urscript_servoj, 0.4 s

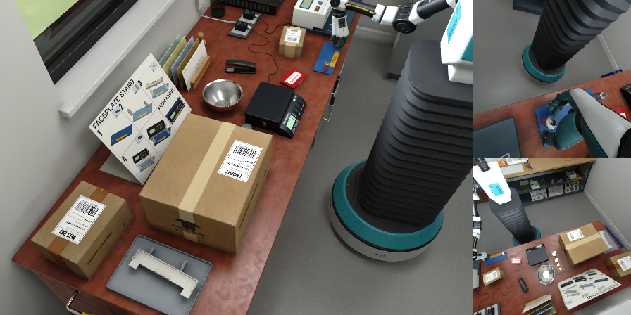R joints 25 28 69 38 -106 -130, 424 -441 46, 20 -28 -94, -51 79 -35, 38, tips 15 20 125, 24 73 125, 7 73 126, -10 41 66, -21 39 59. Torso joints 384. Base. Camera 443 1312 1284, 17 -59 -79, -97 -26 -1
servoj([0.4365, 0.4803, 1.2106, 0.6639, -1.8525, -2.2733])
rq_move(154)
set_thumb([0.015, 0.020, 0.125])
set_index([0.024, 0.073, 0.125])
set_middle([0.007, 0.073, 0.126])
set_ring([-0.010, 0.041, 0.066])
set_little([-0.021, 0.039, 0.059])
set_torso([0.384])
set_base([0.000, 0.000, 0.0000])

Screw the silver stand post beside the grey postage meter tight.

rq_move(197)
set_thumb([0.015, 0.029, 0.125])
set_index([0.024, 0.064, 0.126])
set_middle([0.007, 0.063, 0.126])
set_little([-0.021, 0.039, 0.060])
set_base([0.000, 0.000, -0.0001])
